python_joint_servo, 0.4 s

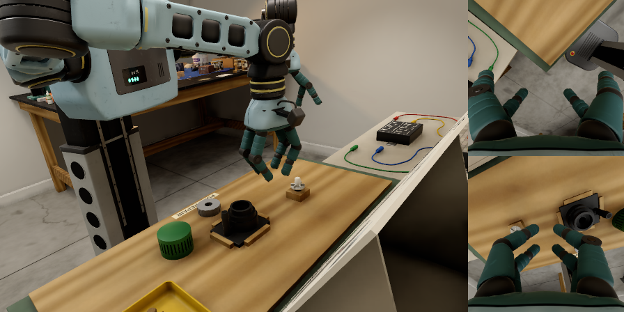R joints 104 30 -110 93 -78 77 5, 494 -111 103, -1 0 -100, -58 -81 1, 20, tips 19 -18 131, 19 19 131, -19 18 131, -19 -18 131. L joints 84 46 -75 113 -90 101 -89, 428 154 158, 0 -1 -100, -91 -42 0, 112, tips 19 83 123, 19 -82 123, -19 -39 131, -19 38 131. Torso joints 667. Base. Camera 702 -604 346, -47 80 -37, 88 46 -10
right.servo_j([1.816, 0.527, -1.917, 1.616, -1.363, 1.351, 0.079])
right.gripper.move(0.020)
right.move_thumb(0.019, -0.018, 0.131)
right.move_index(0.019, 0.019, 0.131)
right.move_middle(-0.019, 0.018, 0.131)
right.move_ring(-0.019, -0.018, 0.131)
left.servo_j([1.468, 0.811, -1.316, 1.973, -1.566, 1.758, -1.554])
left.gripper.move(0.112)
left.move_thumb(0.019, 0.083, 0.123)
left.move_index(0.019, -0.082, 0.123)
left.move_middle(-0.019, -0.039, 0.131)
left.move_ring(-0.019, 0.038, 0.131)
torso.move(0.667)
base.move(0.000, 0.000, 0.000)

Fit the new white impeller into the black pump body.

right.servo_j([1.735, 0.272, -1.888, 1.407, -1.364, 1.328, 0.136])
right.move_index(0.019, 0.018, 0.131)
right.move_middle(-0.019, 0.017, 0.131)
left.servo_j([1.468, 0.810, -1.316, 1.974, -1.566, 1.758, -1.553])
left.move_thumb(0.019, 0.082, 0.123)
left.move_middle(-0.019, -0.038, 0.131)
